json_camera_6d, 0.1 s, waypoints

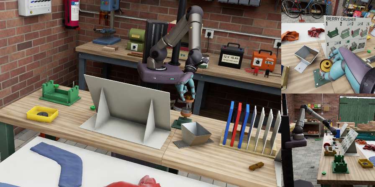R 240 22 1548, 18 98 -1, -83 15 -53, 33, tips 15 12 125, 15 76 125, 6 45 63, -10 42 56, -22 41 51. Base. Camera 733, 9 -93 -37
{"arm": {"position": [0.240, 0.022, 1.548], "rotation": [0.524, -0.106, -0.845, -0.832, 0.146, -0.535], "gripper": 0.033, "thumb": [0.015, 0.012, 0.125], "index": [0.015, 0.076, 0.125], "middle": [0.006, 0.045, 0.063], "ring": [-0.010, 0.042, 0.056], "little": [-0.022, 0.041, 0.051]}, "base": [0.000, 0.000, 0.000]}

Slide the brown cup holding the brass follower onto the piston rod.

{"arm": {"position": [0.240, 0.024, 1.549], "rotation": [0.524, -0.107, -0.845, -0.832, 0.146, -0.535], "gripper": 0.019, "thumb": [0.016, 0.025, 0.124], "index": [0.016, 0.064, 0.123], "middle": [0.006, 0.045, 0.062], "ring": [-0.011, 0.042, 0.056], "little": [-0.021, 0.041, 0.051]}, "base": [0.000, 0.000, 0.000]}
